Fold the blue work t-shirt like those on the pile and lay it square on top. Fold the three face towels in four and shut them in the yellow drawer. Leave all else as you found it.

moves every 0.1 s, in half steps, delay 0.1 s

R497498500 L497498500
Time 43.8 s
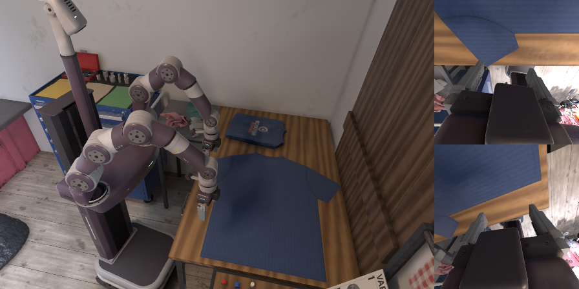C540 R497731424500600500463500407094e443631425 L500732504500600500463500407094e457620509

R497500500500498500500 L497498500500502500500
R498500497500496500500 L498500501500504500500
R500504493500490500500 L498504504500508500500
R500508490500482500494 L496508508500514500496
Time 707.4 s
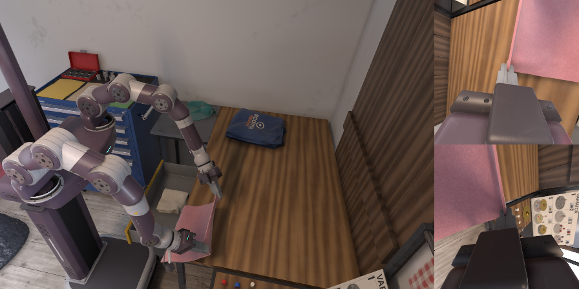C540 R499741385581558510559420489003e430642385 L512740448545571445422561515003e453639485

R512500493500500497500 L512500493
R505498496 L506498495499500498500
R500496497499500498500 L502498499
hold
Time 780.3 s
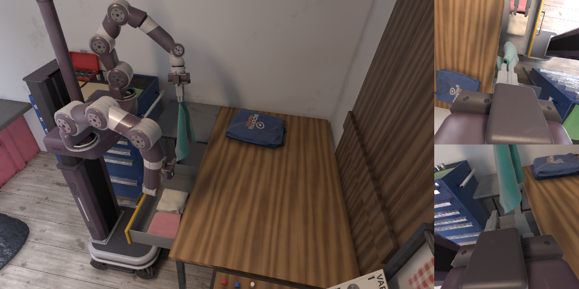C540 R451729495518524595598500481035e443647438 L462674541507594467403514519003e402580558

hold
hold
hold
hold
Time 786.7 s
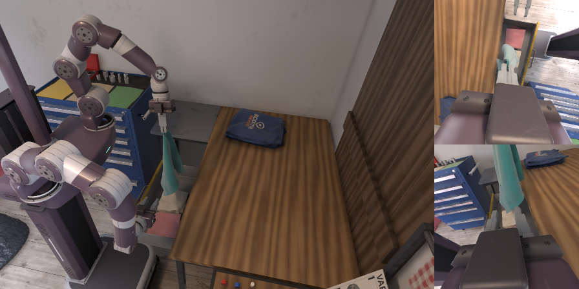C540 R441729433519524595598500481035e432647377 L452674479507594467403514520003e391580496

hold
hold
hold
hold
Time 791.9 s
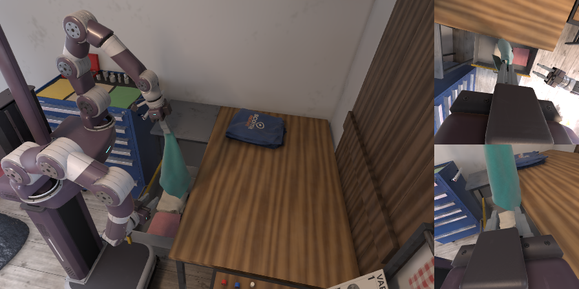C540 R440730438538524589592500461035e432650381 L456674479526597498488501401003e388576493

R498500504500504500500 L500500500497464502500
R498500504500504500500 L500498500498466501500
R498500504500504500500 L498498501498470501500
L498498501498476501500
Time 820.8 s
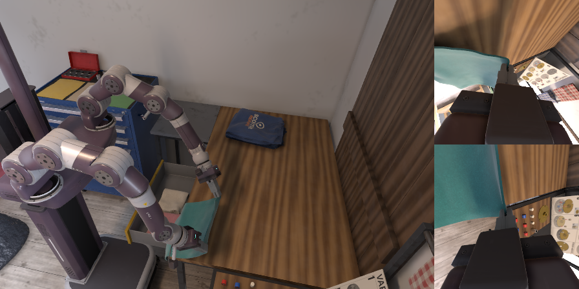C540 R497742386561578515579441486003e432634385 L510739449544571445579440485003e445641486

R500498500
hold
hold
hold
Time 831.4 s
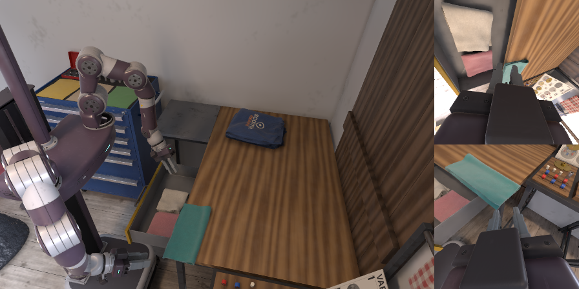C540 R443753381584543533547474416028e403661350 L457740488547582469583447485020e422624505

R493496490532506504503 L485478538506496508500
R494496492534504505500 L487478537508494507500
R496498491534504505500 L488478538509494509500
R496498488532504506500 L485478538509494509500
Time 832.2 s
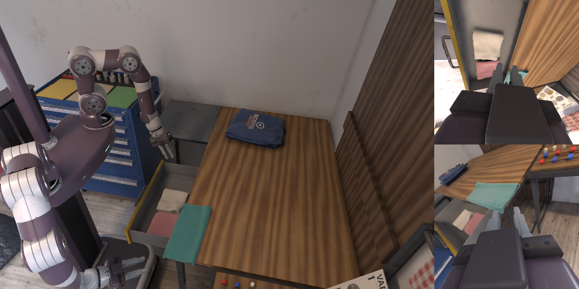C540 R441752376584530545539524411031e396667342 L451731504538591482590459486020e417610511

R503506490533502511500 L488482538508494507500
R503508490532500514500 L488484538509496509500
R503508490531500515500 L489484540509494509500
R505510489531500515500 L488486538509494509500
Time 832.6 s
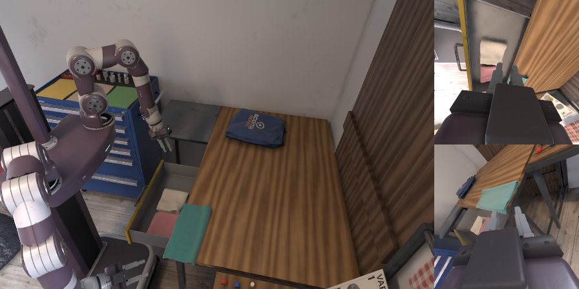C540 R442754374581526552535550420035e395671341 L448727513534593488593465488020e415605513

R507510490531500515503 L487486539509494509500
R509512491530500518500 L488486538509496509500
R509514491529500519500 L489486540509496509500
R509514491527500520500 L489488540509494509500
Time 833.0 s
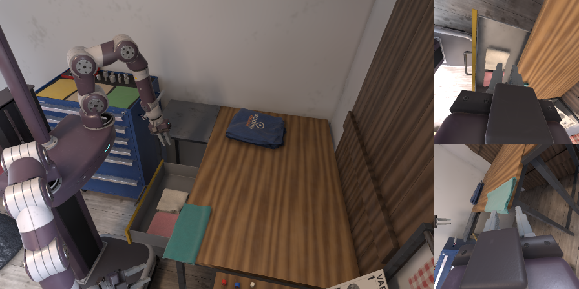C540 R443757371578523558527571435038e396675341 L445724521528596495595472490020e414601515

R509514491527500520503 L489488540509494509500
R510516490527500520500 L490488537509494509500
R510516490526500523500 L490490537508494507500
R510518490525498524500 L488490538508494507500
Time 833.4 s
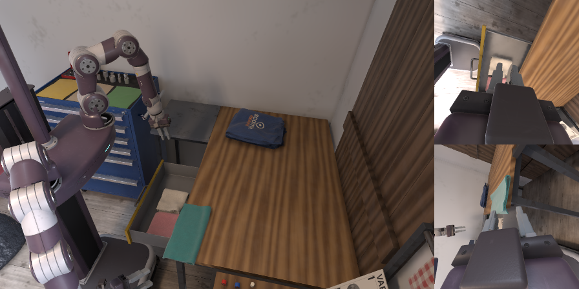C540 R446761369574522563515586452041e396680342 L443721529522598502597478493020e414598518

R511518492525500524500 L488490538509496509500
R511516492523500525500 L490490537509496509500
R511516492522500524503 L489490535506494508500
R511516492520500520500 L491492531508494507500
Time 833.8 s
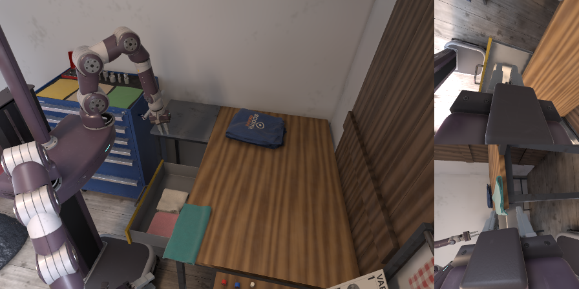C540 R449765367569523568498595470041e397686344 L441719537516598508599485495020e415596521

R508512494515500517500 L493494525506496505500
R505506496508500511500 L495494516
R502504499505500506500 L496496508501500502500
R499502498502502503500 L498498504501500502500
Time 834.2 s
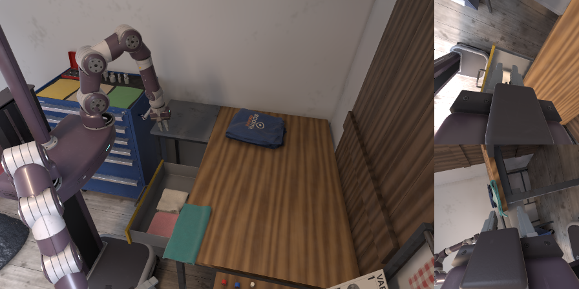C540 R451768365566524571485597481044e397691347 L439718543512599512599489498020e416595523

hold
hold
hold
hold
hold
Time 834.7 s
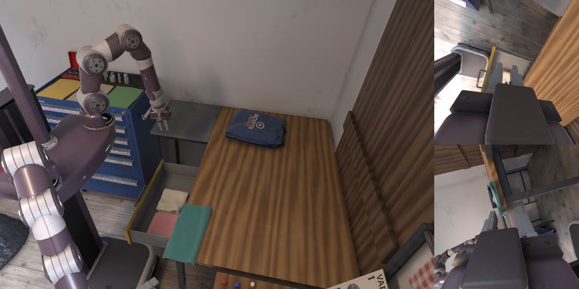C540 R451768365566524571483597482044e397692347 L439718543511599513599489498020e416595523

B502504500
B507515500
B513528500
B516535500
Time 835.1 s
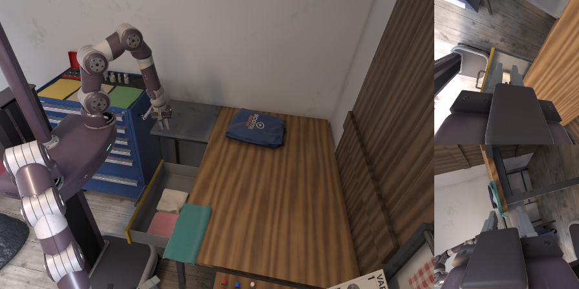C540 R453768368566524571484597483044e399692350 L441717546511598513599489498020e418595526

B515534500
B510523500
hold
hold
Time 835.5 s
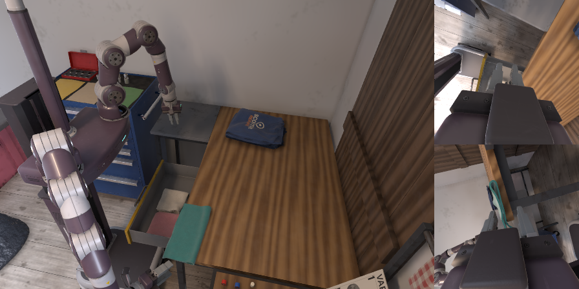C540 R462768382566525571483597481044e407692362 L451719560510599512599490498020e426595538

hold
hold
hold
hold
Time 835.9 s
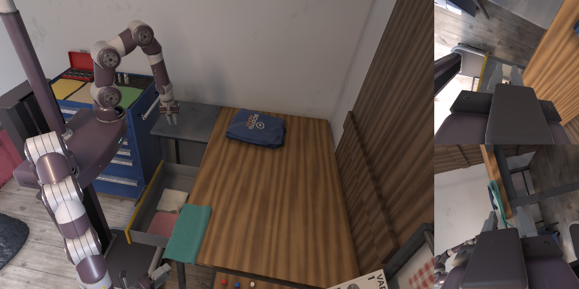C540 R461768379566524571484597483044e407692362 L449717557511599513599489498020e426595538

hold
hold
hold
hold
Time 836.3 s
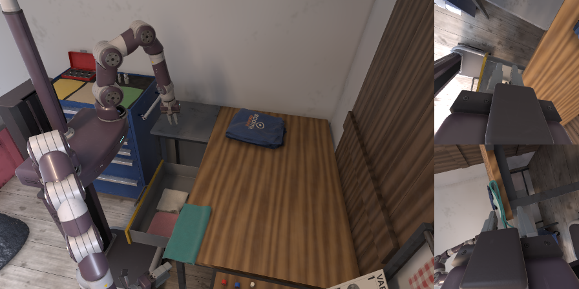C540 R461768379566524571484597482044e407692362 L449718557511599513599489498020e426595538

R501498502
R504498505
R506496505500498500500
R510496507500496500500
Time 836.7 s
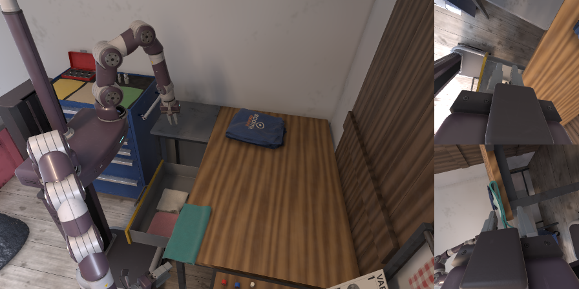C540 R462768380566524571484597482044e408692362 L450718557511599513599489498020e426595538

R514496509500496500500
R517494513500496500500
R515494514500494500500
R515494514500494500500
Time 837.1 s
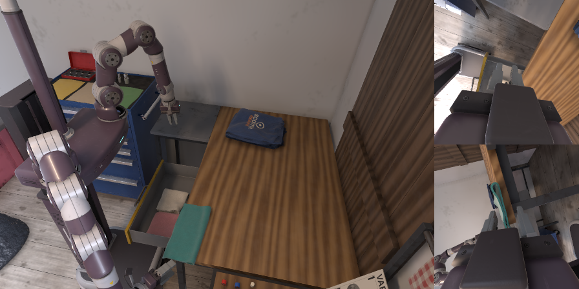C540 R465767382563524574484597482044e410692364 L449718557511599513599489498020e426595538

R513496515
R513496518499498498500
R511496519
R511496519500498500497
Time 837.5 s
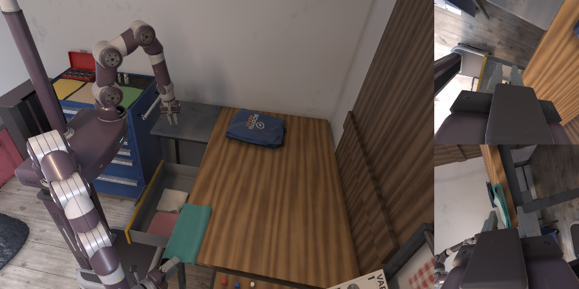C540 R469767386561524575485597481044e413692366 L449718557511599513599489498020e426595538

R509496516
R507496512
R504498509
hold
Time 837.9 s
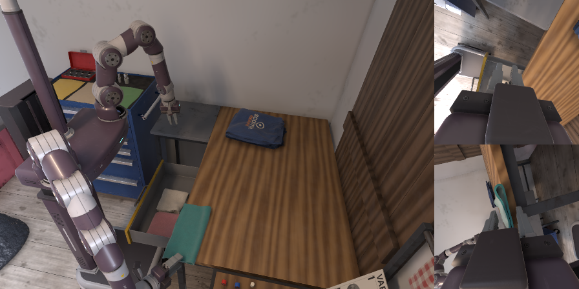C540 R471766389561524576485597481041e416691367 L450718557511599513599489498020e426595538

R497498502
hold
R498498501
hold
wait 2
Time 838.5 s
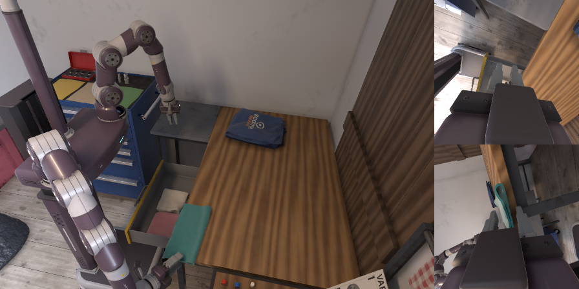C540 R471766389561524576485597481041e416691367 L449718557511599513599489498020e426595538

hold
R498494501
R500490503500502500500
R502488503500502500496
R500484503
R498480501502500499493
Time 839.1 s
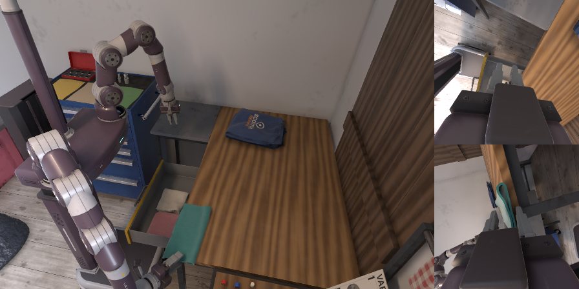C540 R471765390561524575484597481037e417688367 L449718557511599513599489498020e426595538

R500480503
R501484504500500500493
R502492506
R501500509
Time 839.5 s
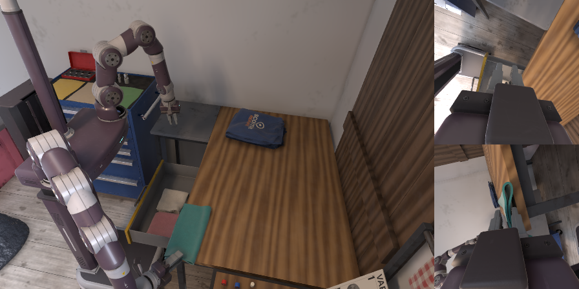C540 R472761390562524575485597482023e419684365 L449718557511599513599489498020e426595538

R502502506
R501502504
hold
hold
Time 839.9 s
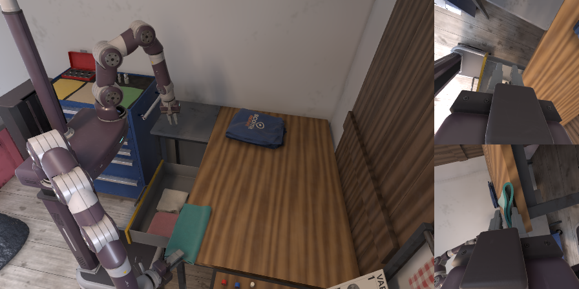C540 R472762392561524575485597482023e419684366 L450718557511599513599489498020e426595538

hold
R497500500499498498495
R497502500499498498492
R498502501
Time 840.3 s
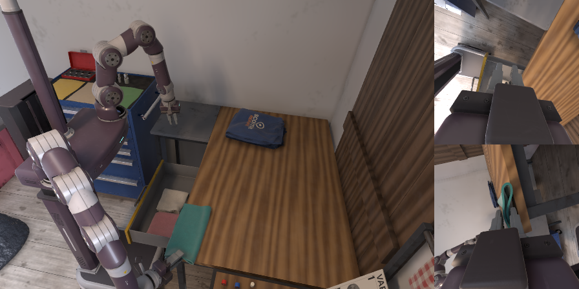C540 R472762392561524576485597481015e419685366 L449718557511599513599489498020e426595538

R498500501
R498500501
hold
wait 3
R497498500500500500492
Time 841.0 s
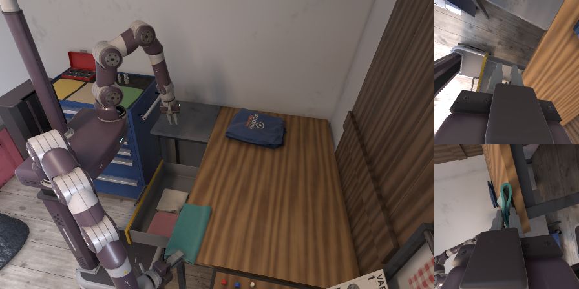C540 R472763392561524576485597481015e419686367 L449718557511599513599489498020e426595538

R497498500500500500492
hold
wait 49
R498494501496500501500
R498490501494500502500
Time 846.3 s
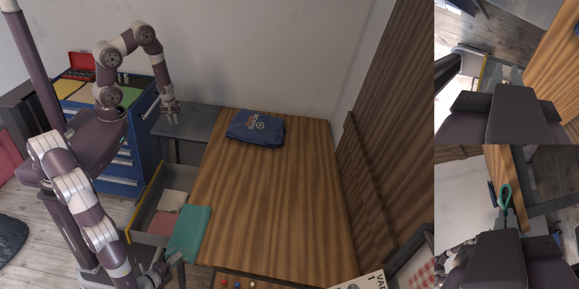C540 R472763392561524576485597481007e419686366 L449718557511599513599489498020e426595538

R500482503488500504500
R502474503481500504500
R502466506475500506500
R501460512469500508500
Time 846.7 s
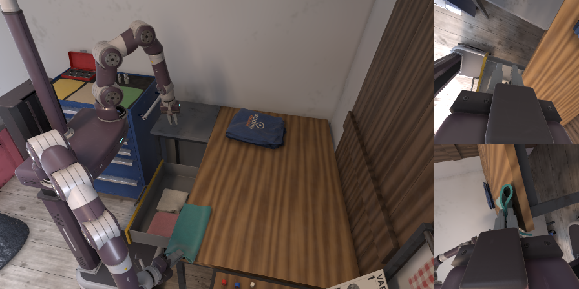C540 R472759392561532573483594472007e422675365 L449718557511599513599489498020e426595538

R501460519466498508500
R503460525466498508500
R504462529466498508500
R505464531465498510500
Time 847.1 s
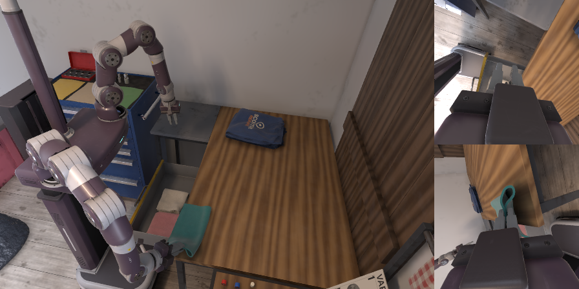C540 R473751396559553562478584450007e430653368 L449718557511599513599489498020e426595538

R506466535465500510500
R507470540466500508500
R506474542468498506500
R506478542469498508500
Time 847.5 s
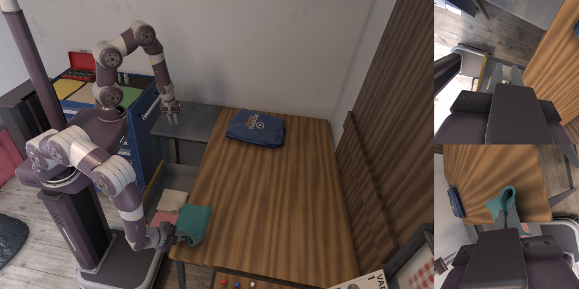C540 R475744403555571545473566430007e436635381 L450718558511599513599489498020e426595538

R509482543469500508500
R510486545468500506500
R507490544468500506500
R509492546469500508500
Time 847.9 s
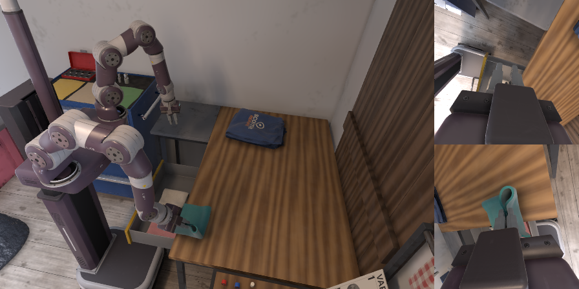C540 R477740413551582526471545416007e439624400 L450718558511599513599489498020e426595538

R509496546469500508500
R509500546468500506500
R510502545468500506500
R507504544466502508500
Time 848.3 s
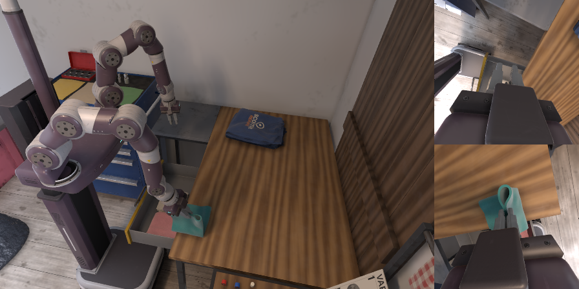C540 R479740424546589505469522407007e438621420 L450718558511599513599489498020e426595538

R506510542466502508500
R508516541466500508500
R507520537466500508500
R505522534466502508500
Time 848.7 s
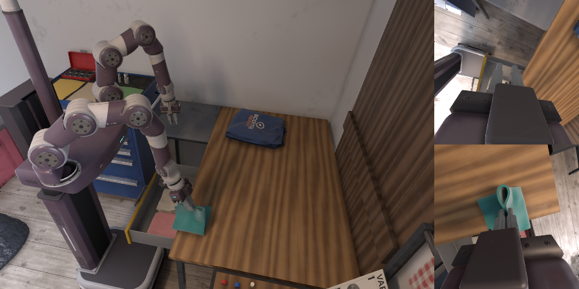C540 R482742434541590483469496405007e440624439 L450718558511599513599489498020e426595538

R504526532466502508500
R501528529466500508500
R500532524466500508500
R501534522466500508500
